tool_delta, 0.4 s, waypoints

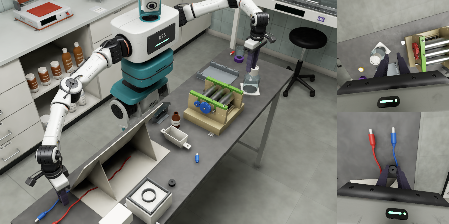R -409 1106 731, 0 100 0, -65 0 76, 28. L 409 920 1363, 0 100 0, -69 0 -72, 30. Base. Camera 1122, 0 66 75, 100 0 0

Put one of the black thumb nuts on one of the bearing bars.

R500500439500500500473 B500500500
